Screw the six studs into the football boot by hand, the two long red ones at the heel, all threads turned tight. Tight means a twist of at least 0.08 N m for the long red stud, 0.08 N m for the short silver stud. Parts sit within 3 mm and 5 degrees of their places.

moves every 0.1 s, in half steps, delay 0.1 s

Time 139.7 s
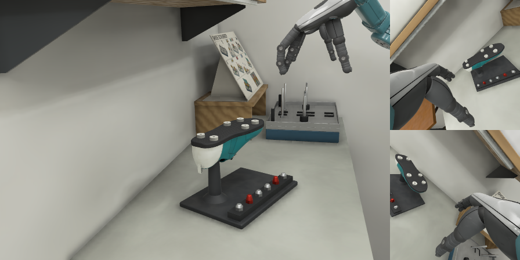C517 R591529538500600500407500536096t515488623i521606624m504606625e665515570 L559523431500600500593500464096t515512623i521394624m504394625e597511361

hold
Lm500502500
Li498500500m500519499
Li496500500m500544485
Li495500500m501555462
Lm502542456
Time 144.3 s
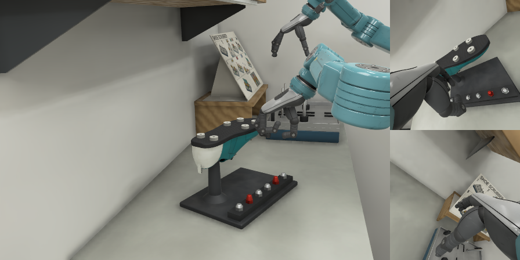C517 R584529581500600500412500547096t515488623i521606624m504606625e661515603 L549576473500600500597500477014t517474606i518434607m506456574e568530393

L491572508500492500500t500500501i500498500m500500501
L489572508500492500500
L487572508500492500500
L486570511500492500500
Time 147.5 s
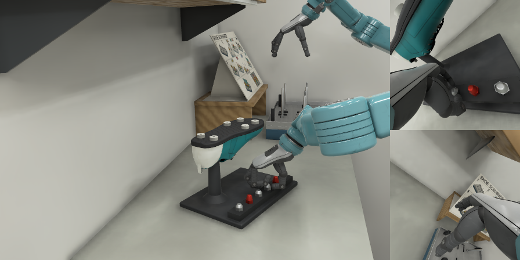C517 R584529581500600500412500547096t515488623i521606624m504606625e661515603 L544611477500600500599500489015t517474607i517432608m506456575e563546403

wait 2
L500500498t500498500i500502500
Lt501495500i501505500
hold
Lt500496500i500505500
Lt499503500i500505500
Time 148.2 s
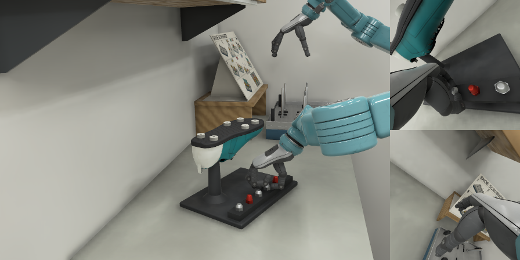C517 R584529581500600500412500547096t515488623i521606624m504606625e661515603 L544611477500600500599500489009t518470607i518436608m506456575e563546403

Li500505500
Li501505500
Lt500499499i500501499
Lt501495498i501502498m500500498
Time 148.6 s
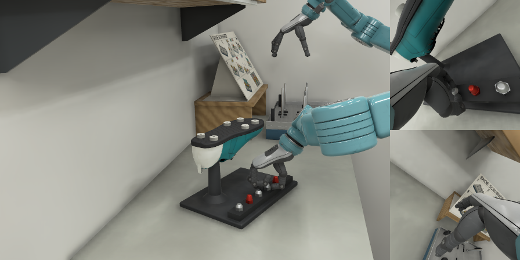C517 R584529581500600500412500547096t515488623i521606624m504606625e661515603 L544611477500600500599500489009t517473607i518442608m506456575e563546403

Lt501493498i501504498m500500497
Li501505498m500500497
Lm500500497
Lt500496498i501506497m500500497
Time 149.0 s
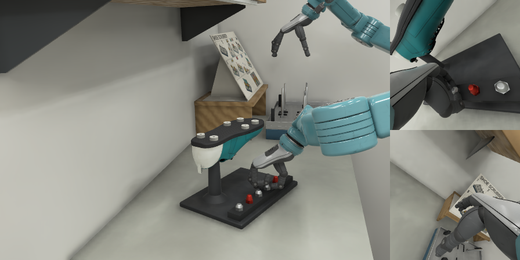C517 R584529581500600500412500547096t515488623i521606624m504606625e661515603 L544611477500600500599500489006t518469606i519441608m506456572e563546403

Li501507497m500500497
Li501506497m500500497
hold
L498500500m500500497
L498496500
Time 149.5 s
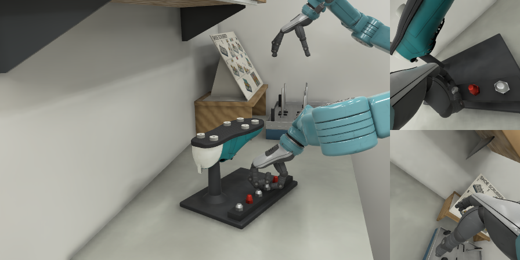C517 R584529581500600500412500547096t515488623i521606624m504606625e661515603 L544611477500600500599500489005t518469607i519440608m506456568e564546403

L498486500m500500497
L498470500500498500500
L502454500500494500500
L511442494500488500500m500499498
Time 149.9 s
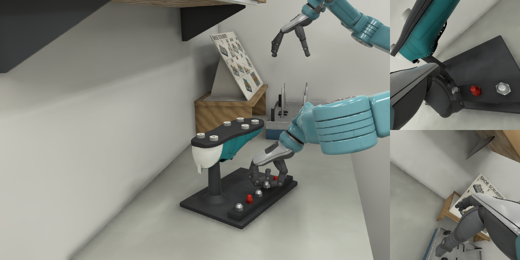C517 R584529581500600500412500547096t515488623i521606624m504606625e661515603 L544608477500600500599500489005t518468607i519440608m506456564e564545402

L516428489500484500500
L518414488500480498500e496460503
L517404491500476498500e494452513
L513400493500474500500e494454522
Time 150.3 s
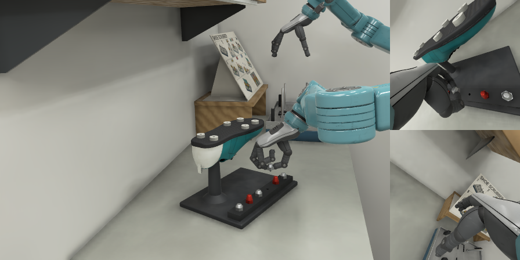C517 R584529581500600500412500547096t515488623i521606624m504606625e661515603 L547593475500600500600500500006t518468607i519440608m506455563e563539402

L510398498500472500500e494444523
L504398501500470500500e498424531
Re500500500 L494404511498468498500e501410540
L471422530498468498500e504410556
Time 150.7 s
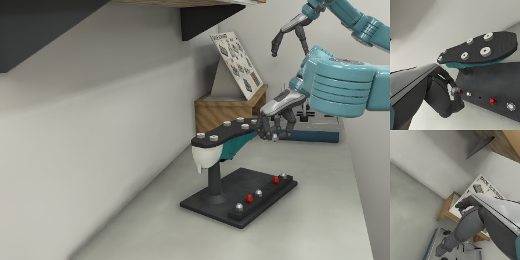C517 R584529581500600500412500547096t515488623i521606624m504606625e661515603 L549572474500600501598500520006t518468607i519440608m506455563e562526407

L448444548500468500500e507416570
L432474560500468500500e507432582
L425492565500470500500e505454593
L423504567500472502500e500482600
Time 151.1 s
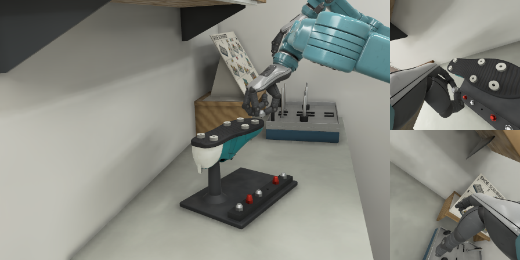C517 R584529581500600500412500547096t515488623i521606624m504606625e661515603 L540560483501600500591499542006t518468607i519440608m506455563e564510421

L427508565500474502500
L435512555500476502500
L449512540500480502500
L464510527500484502500
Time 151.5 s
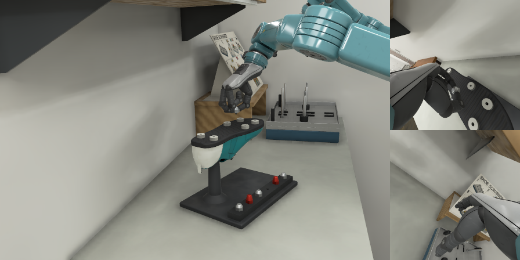C517 R584529581500600500412500547096t515488623i521606624m504606625e661515603 L525561496501600500580499559006t518468607i519440608m506455563e564509440

L478508514500488500500
L491506506
hold
hold
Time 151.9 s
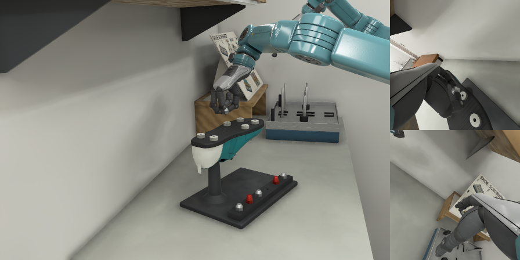C517 R584529581500600500412500547096t515488623i521606624m504606625e661515603 L520562500501600500575499566006t518468607i519440608m506455563e564511448

L500500500500500502500
hold
Lt499498498i501507496
hold
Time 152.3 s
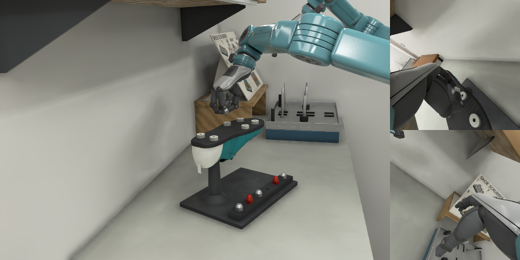C517 R584529581500600500412500547096t515488623i521606624m504606625e661515603 L520562500500600500575500566006t518468607i519440608m506455563e564511448

hold
L502504500
L504512499
L504520497
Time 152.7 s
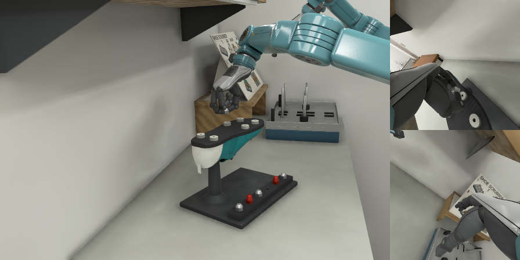C517 R584529581500600500412500547096t515488623i521606624m504606625e661515603 L520562500500600500575500566006t518469607i519440608m506455563e564511448

L504524497
L502524498
L500522500
L500518500
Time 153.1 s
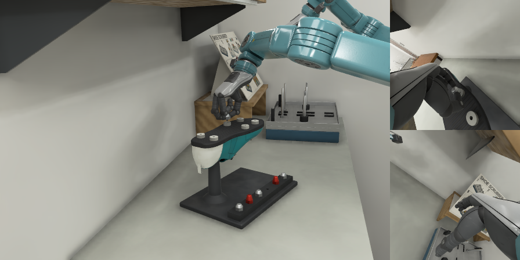C517 R584529581500600500412500547096t515488623i521606624m504606625e661515603 L520567499500600500575500566006t518469607i519440608m506455563e563513447

L500512500
L500508500
L500506500
L500504500
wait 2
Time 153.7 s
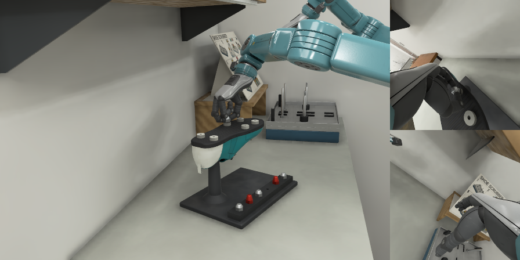C517 R584529581500600500412500547096t515488623i521606624m504606625e661515603 L520568499499600500575500566006t518469606i519440607m506455563e563514447

hold
L500502500500532498500
L500502500500564498500
L498502498500592500500
L498502500500608500500e495500399
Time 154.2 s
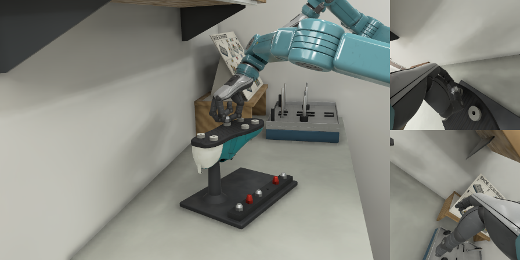C517 R584529581500600500412500547096t515488623i521606624m504606625e661515603 L520568499500600500591500542006t518469606i519440607m506455563e562514441

L498502500500618500500
L498502500500618498500
L498502500500612500500e503528420
L500502500500606500500
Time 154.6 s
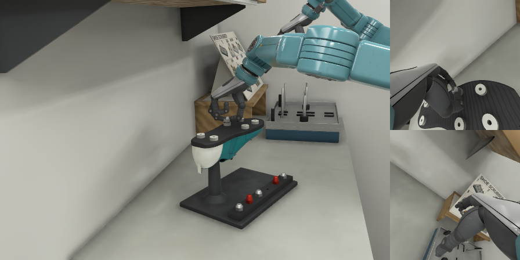C517 R584529581500600500412500547096t515488623i521606624m504606625e661515603 L520568500500600499593499463006t518469606i519440607m506455563e561516421

L500502502502602500500
L498502502502598500500
L500502502500594500500t499499499i501505498
L500502500500590500500t500499500i500501500
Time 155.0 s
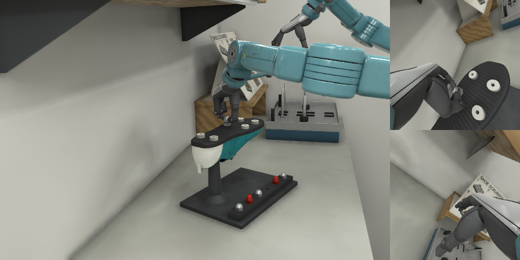C517 R584529581500600500412500547096t515488623i521606624m504606625e661515603 L520568500500600500546500411006t518468606i518440608m506455563e561523413

L500502500502568500500t500501500i500499500
L500502500502506500500t500502500i500498500e500498500
L500502498500446500500t500503500i500498500e510470476
L500498498500416500500t500503500i500497500
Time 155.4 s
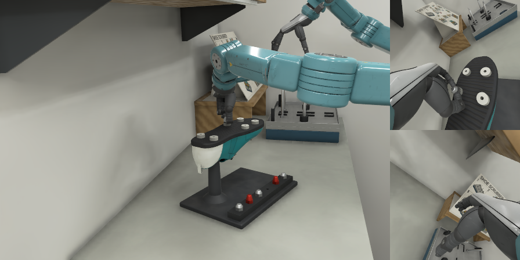C517 R584530581500600500412500547096t515488623i521606624m504606625e661515603 L520569500500600500522500403008t518470606i518438608m506455563e560527417

L502498498500408500500t499505500i499494499m500501503
L502500498500404500500t499503500i499494500m500501507
L500500500500400500500i499496500m500501509
L500498500502396500500e499466551
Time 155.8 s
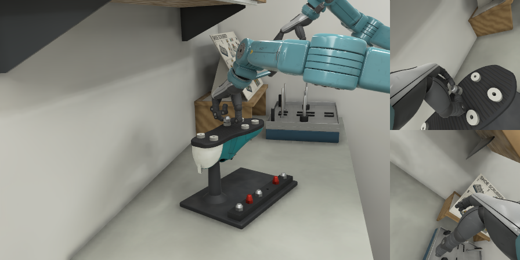C517 R584529581500600500412500547096t515488623i521606624m504606625e661515603 L520569499500600499577499437015t517474606i518432608m506456567e562519414

L502498500500390500500m500500505
L502500500500384500500t500495500i500505500m500500503e500472596
L502500502500382502500
L504500501500388502500i500505500
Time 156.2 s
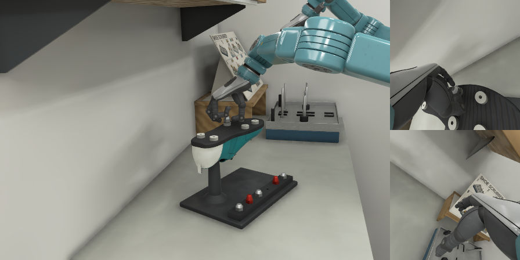C517 R584529581500600500412500547096t515488623i521606624m504606625e661515603 L520569499501600500599499511012t517472606i517434608m506457574e562513428

L504500501498404500500t500502500i500505500e508506596
L502500502500444498500t500501499i500501499
L500502502500508498500t501498498i501502498m500500497
L500502498500564498500t501494498i501505498e495490442
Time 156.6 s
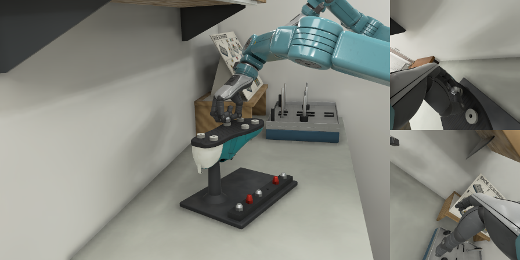C517 R584529581500600500412500547096t515488623i521606624m504606625e661515603 L520569500500600500581500559010t517472606i518438607m506457574e563513445

L498500498500596500500m500500497
L498500498500612500500t500495499m500500497
L498500500500618500500t500495498i501505498m500500497e499518394
L498502500502616500500t500494498m500500497
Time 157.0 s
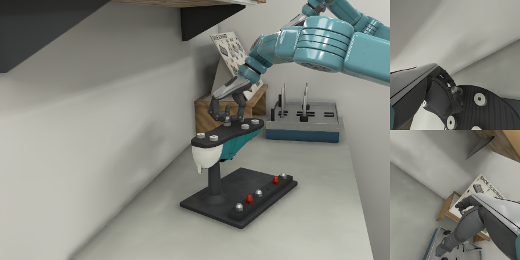C517 R584529581500600500412500547096t515488623i521606624m504606625e661515603 L520569500500600499600500494006t518469606i518439607m506457570e562513429

L498502500502608500500m500500497
L498502500502604500500i501506498m500500497
L496502503500600500500
L496502503500596500500t501496498m500500497e493532497
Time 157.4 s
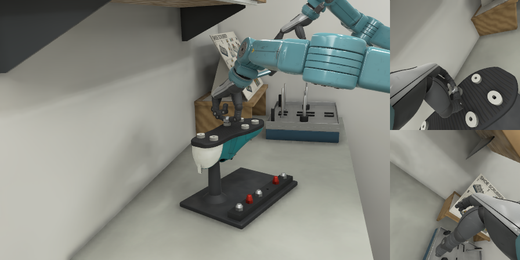C517 R584529581500600500412500547096t515488623i521606624m504606625e661515603 L520569500500600500568500427005t517468606i519439608m506457566e562519414

L498502502502594500500t500498499i500503499m500500499
L498502502502596498500t500500499i500500499m500500501
L498502502502550498500t500501500i500499500m500500502
L498502500502474500500t499502500i500498500
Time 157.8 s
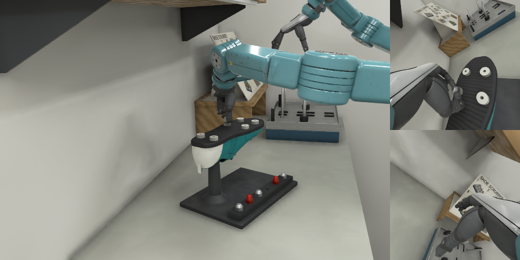C517 R584529581500600500412500547096t515488623i521606624m504606625e661515603 L520569500500600500509500400006t518468606i518438607m506457565e560526417

L500500498500422500500t499503501i500497500e514464465
L502498498500408500500t499504501i500496500
L502500500500406500500t500504500i499495500m500500504
L502500500500402500500m500500506
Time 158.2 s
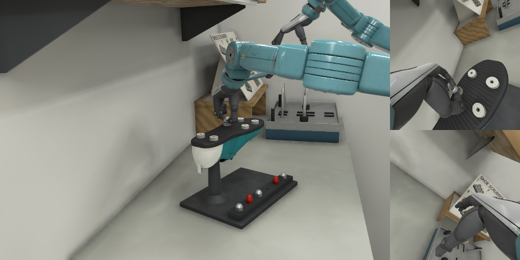C517 R584529581500600500412500547096t515488623i521606624m504606625e661515603 L520569500500600499557499418011t517472607i518435608m506457566e561521414

L502500500502398500500m500500506e498480533
L500498500502392500500m500500504
L500500500500386500500t500498500i500502500m500500503
L502500500498382500500t500495500i500505500e500478598
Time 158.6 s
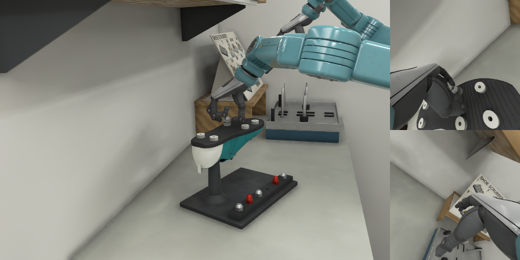C517 R584529581500600500412500547096t515488623i521606624m504606625e661515603 L520569499501600500597499477015t517474606i517432608m506457573e561516420

L504500499498382500500
L504500501500394500500i500505500
L502500502500414500500t500501499i500501499
L500500500498470500500t500500499i500502499m500500498e506498531
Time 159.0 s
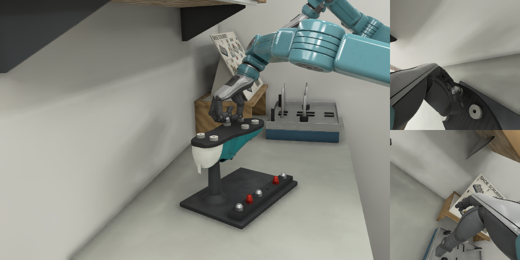C517 R584529581500600500412500547096t515488623i521606624m504606625e661515603 L521569499500600501585500552008t517470607i518437608m506457574e562514440

L500502500498532500500t501498498i501503498m500500497
L500500498500580500500t501495498i501505498m500500497
L498502498502604498500t501495499m500500497e494500401
L496500501500614498500t500495499i500505499m500500497
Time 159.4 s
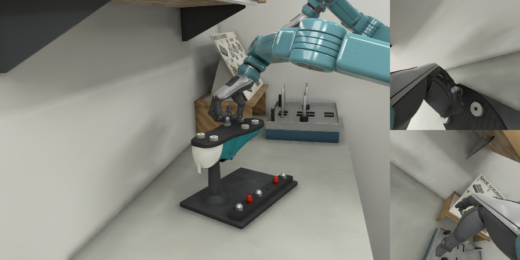C517 R584529581500600500412500547096t515488623i521606624m504606625e661515603 L520569499500600500596500527006t518469605i518439607m506457571e562514438

L496500501500618500500m500500497
L498502500502614500500m500500497
L498502500502608500500i501505498m500500497e502530436
L498502502502602500500m500500497
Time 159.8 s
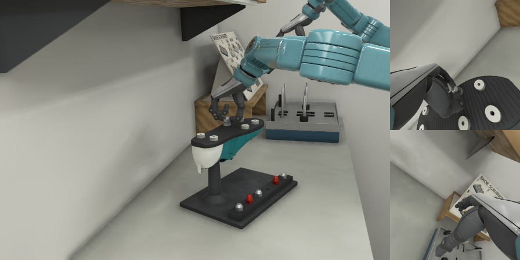C517 R584529581500600500412500547096t515488623i521606624m504606625e661515603 L520569500500600499586500449006t518469606i518439607m507457567e561518418

L498502502502598500500
L496502503502594500500t500497498i500504498m500500498
L496502503500594500500t500499500i500501500m500500501
L498502502500584500500t500501500i500499500
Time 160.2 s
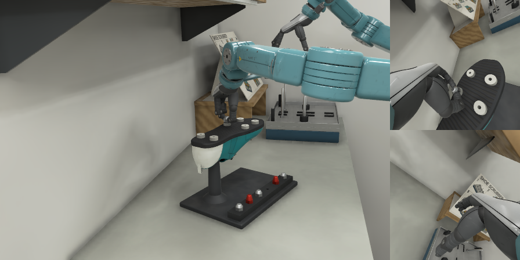C517 R584529581500600500412500547096t515488623i521606624m504606625e661515603 L520569500500600500534500406005t518468606i518439607m507457565e561524414

L498502502502522500500t500502500e498504509
L500502500500450500500t500503501i500498500
L502500498500412500500t499503501i499497500
L502498498500406500500t499504500i499495500m500500501
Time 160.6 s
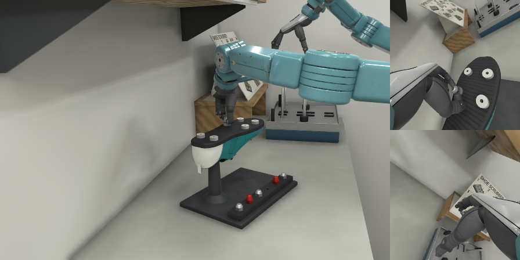C517 R584529581500600500412500547096t515488623i521606624m504606625e661515603 L519569500500600499533499406009t518471607i518437608m507457566e560526415

L500498498502404500500m500500504
L500500500502400500500i500497500m500500506e505458526
L502500500500396500500m500500506
L502498500500390500500
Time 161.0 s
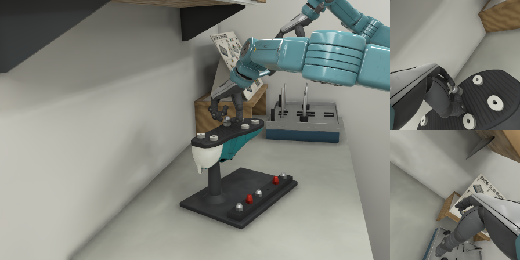C517 R584529581500600500412500547096t515488623i521606624m504606625e661515603 L520569500500600500586500449014t517474606i517432608m507457571e562518415

L502498500500386500500t500496500i500504500m500499503e499474590
L502500500500382500500t500495500i500505500
L502500502500386500500t501495500
L504502501500400500500t501500500i501505500e509500600
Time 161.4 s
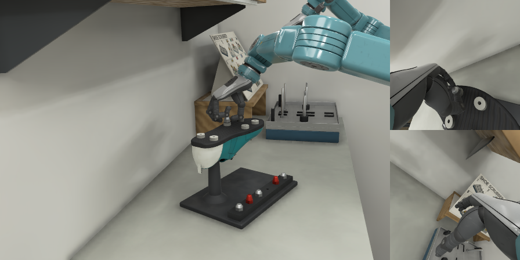C517 R584529581500600500412500547096t515488623i521606624m504606625e661515603 L520569499500600500596500527010t517471607i518436608m507456574e562512432

L502502502500424500500t501500499i500501499m500500499
L502500502498458498500t501498498i501502498m500500497
Lt500496498i500503498
L502500500500498500500m500500497
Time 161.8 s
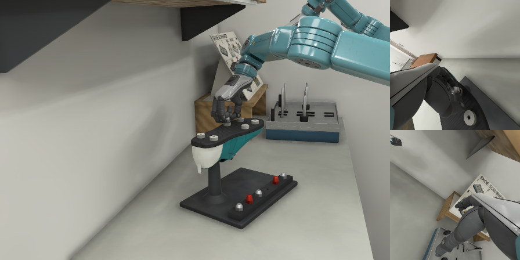C517 R584529581500600500412500547096t515488623i521606624m504606625e661515603 L521569500500600500575500566008t518470606i518438607m507456573e563513447

Lt500495499i500505499m500500497
Li501505499m500500497
Lm500500497
L498502498500530498500t500495498i501506498m500500497
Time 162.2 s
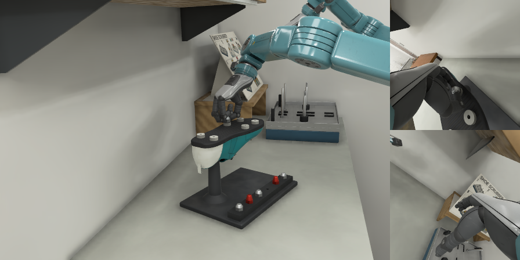C517 R584529581500600500412500547096t515488623i521606624m504606625e661515603 L521568500500600500575500566006t518469606i518439607m507456569e563513448

L496502499500572498500m500500497
L496502499500602500500m500500497
L496502499502614500500e494504391
L496502499500618500500m500500497
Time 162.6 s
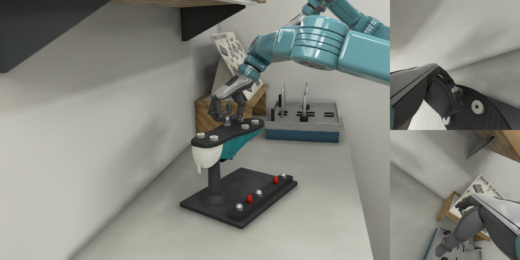C517 R584529581500600500412500547096t515488623i521606624m504606625e661515603 L520568500500600500598500520006t517469606i518439608m507456565e562513436

L496502501500618500500
L496502501502612500500e502528426
L496502501502606500500
L496502501502600500500
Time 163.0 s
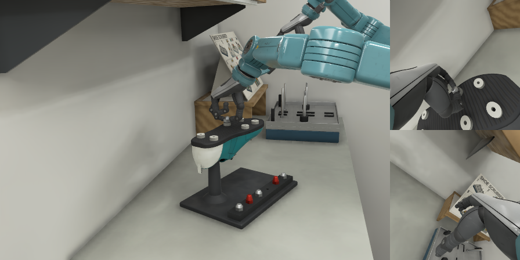C517 R584529581500600500412500547096t515488623i521606624m504606625e661515603 L520568500501600499582499443006t517469606i518439608m507456563e562517417

L498502500502596500500
L496502503502596502500t501496498i501505498m500499500
L496500503500600502500t500498499i500502499e481564540
L498502502500604500500t500501500i500499500m500501500e480568569
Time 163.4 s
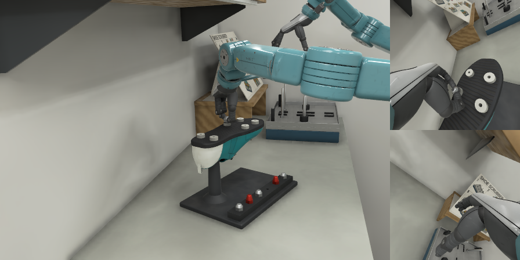C517 R584529581500600500412500547096t515488623i521606624m504606625e661515603 L520568500500600499527499404006t518469607i518439608m507455563e561524414

L500502502502550498500m500501500
L500502500502468500500t499502500i500498500
L499500496500414500500t499503501i500497500
L502500498500400500500t499505501i499495500m500500501
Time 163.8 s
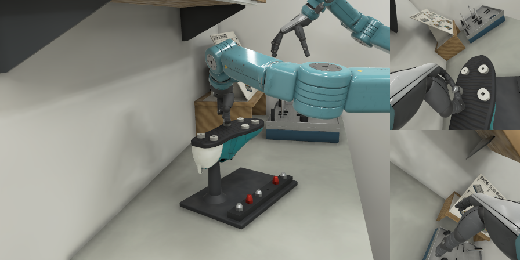C517 R584529581500600500412500547096t515488623i521606624m504606625e661515603 L519569500500600499514499401008t518470607i518437608m507456563e559532419

L500500500500400500500t499504500i499495500m500500505
L502500500502400500500t500502499m500500506
L502500498502398500500m500500506e497486519
L502498500500394500500m500500506
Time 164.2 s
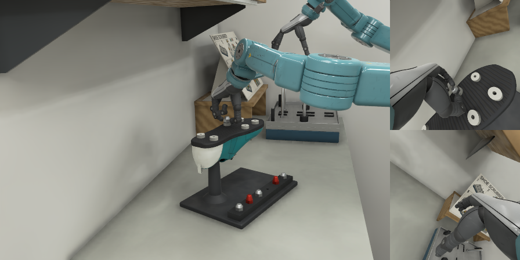C517 R584529581500600500412500547096t515488623i521606624m504606625e661515603 L520569500501600500575499434015t517474607i517432608m507456568e560528414

L500498500500386500500t500498500i500502500m499500506
L500498502500382502500t501495500i501505500
L502500500500382502500i501505500m500500502e497486604
L504502499498386500500i500505500e505484605
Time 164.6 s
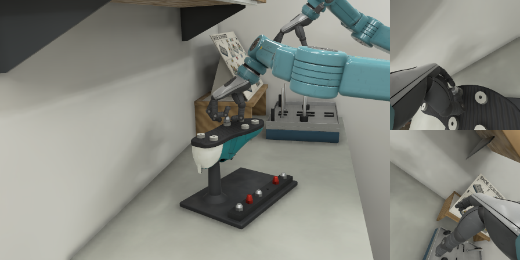C517 R584529581500600500412500547096t515488623i521606624m504606625e661515603 L520569500500600501600500509011t518472606i518435608m506457574e559525426

L504502501498394498500t500502499i500501499e516470605
L502500502498450498500t500500499i500502499m500500498e514464554
L498498500500522500500t500496498i501505497m500500497
L497500496500578500500m500500497
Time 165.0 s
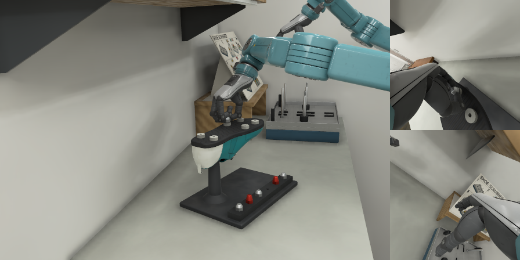C517 R584530582500600500412500547096t515488623i521606624m504606625e661515603 L520569500500600499583500556009t518471606i518438607m506457573e561519444

L498500498502606500500t500495499m500500497
L498500500500616500500t500495499i501504499m500500497
L498500500500618500500m500500497
L496500501502614500500t500495498m500500497
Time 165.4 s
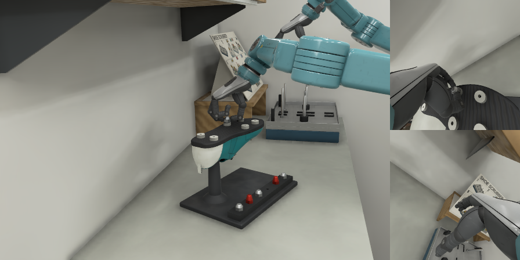C517 R584529581500600500412500547096t515488623i521606624m504606625e661515603 L520569500500600499599500486006t518469606i518439607m507457569e560521427

L496500501502610500500i500506498m500500497
L496500501502606500500m500500497e505524460
L496500501502602500500i501506498m500500497
L496500503502600500500t500497499i501504499m500500499
